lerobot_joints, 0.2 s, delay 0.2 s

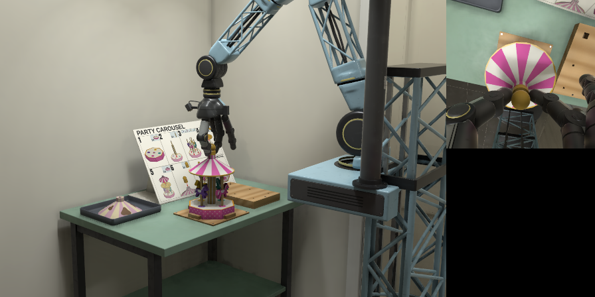R joints -13 14 -3 121 1 44 91, 571 91 237, 0 0 -100, 14 -99 0, 24, tips 0 -25 175, 30 97 176, 0 23 178, -30 96 176. Torso joints 502. Camera -665 1568 618, 61 -76 -19, -78 -63 1
{"j1.pos": -12.6, "j2.pos": 14.5, "j3.pos": -2.7, "j4.pos": 121.4, "j5.pos": 0.6, "j6.pos": 43.9, "j7.pos": 91.4, "grip.pos": 16, "thumb_x.pos": 0.0, "thumb_y.pos": -24.7, "thumb_z.pos": 174.8, "index_x.pos": 30.3, "index_y.pos": 96.9, "index_z.pos": 175.9, "middle_x.pos": 0.0, "middle_y.pos": 22.8, "middle_z.pos": 178.1, "ring_x.pos": -30.3, "ring_y.pos": 96.2, "ring_z.pos": 176.1, "t1.pos": 501.8}

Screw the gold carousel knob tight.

{"j1.pos": -12.6, "j2.pos": 13.4, "j3.pos": -2.7, "j4.pos": 120.7, "j5.pos": 0.6, "j6.pos": 45.7, "j7.pos": 91.4, "grip.pos": 34, "thumb_x.pos": 0.0, "thumb_y.pos": -40.4, "thumb_z.pos": 175.4, "index_x.pos": 30.3, "index_y.pos": 118.0, "index_z.pos": 162.4, "middle_x.pos": 0.0, "middle_y.pos": 37.5, "middle_z.pos": 177.4, "ring_x.pos": -30.3, "ring_y.pos": 118.4, "ring_z.pos": 162.6, "t1.pos": 501.9}
